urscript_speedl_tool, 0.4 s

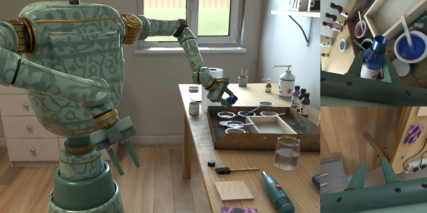R -86 403 720, 41 88 -24, 89 -34 31, 35. L 333 435 1393, 73 64 23, -48 73 -50, 40. Camera 566, 0 31 95, 100 1 0

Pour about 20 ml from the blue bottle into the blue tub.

speedl(in_tool([0.000, 0.000, 0.000, 0.00, 0.00, 0.00]), a=5) # right
rq_move(173) # right
speedl(in_tool([0.000, 0.000, 0.000, 0.00, 0.00, 0.00]), a=5) # left
rq_move(177) # left
